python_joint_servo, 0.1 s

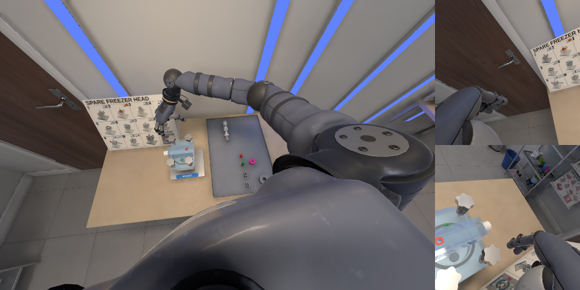R joints 61 21 -70 74 84 -72 -54, 543 -37 233, 2 -14 -99, -13 98 -14, 96, tips 15 -12 123, 24 106 124, 6 106 125, -10 40 66, -21 39 59. L joints 15 70 29 118 76 -103 18, 414 449 536, 0 0 -100, -100 0 0, 96, tips 15 12 123, 21 -106 124, 4 -106 125, -13 -107 122, -28 -104 102. Torso joints 899. Base. Head -29 62. Camera 106 -31 791, 41 -22 -89, -48 -88 0
right.servo_j([1.056, 0.372, -1.219, 1.290, 1.474, -1.257, -0.936])
right.gripper.move(0.096)
right.move_thumb(0.015, -0.012, 0.123)
right.move_index(0.024, 0.106, 0.124)
right.move_middle(0.006, 0.106, 0.125)
right.move_ring(-0.010, 0.040, 0.066)
right.move_little(-0.021, 0.039, 0.059)
left.servo_j([0.257, 1.215, 0.501, 2.066, 1.318, -1.800, 0.311])
left.gripper.move(0.096)
left.move_thumb(0.015, 0.012, 0.123)
left.move_index(0.021, -0.106, 0.124)
left.move_middle(0.004, -0.106, 0.125)
left.move_ring(-0.013, -0.107, 0.122)
left.move_little(-0.028, -0.104, 0.102)
torso.move(0.899)
base.move(0.000, 0.000, 0.000)
head.move(-0.503, 1.089)

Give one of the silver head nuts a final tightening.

right.servo_j([1.050, 0.379, -1.204, 1.321, 1.489, -1.255, -0.930])
right.gripper.move(0.092)
right.move_thumb(0.015, -0.001, 0.124)
right.move_index(0.024, 0.096, 0.125)
right.move_middle(0.006, 0.099, 0.125)
right.move_ring(-0.010, 0.041, 0.066)
left.servo_j([0.256, 1.214, 0.503, 2.066, 1.318, -1.801, 0.311])
base.move(0.000, 0.000, 0.001)
